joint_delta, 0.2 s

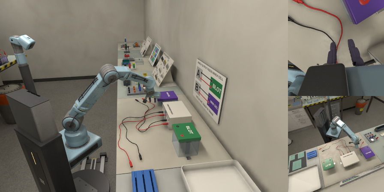R joints 54 36 31 89 -18 53 -61, 578 -282 72, 32 12 -94, 33 -94 0, 28. Torso joints 363. Base. Camera -526 -983 749, 74 51 -44, 56 -83 -2

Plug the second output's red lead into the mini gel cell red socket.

R489533542469469550388500 B500500500
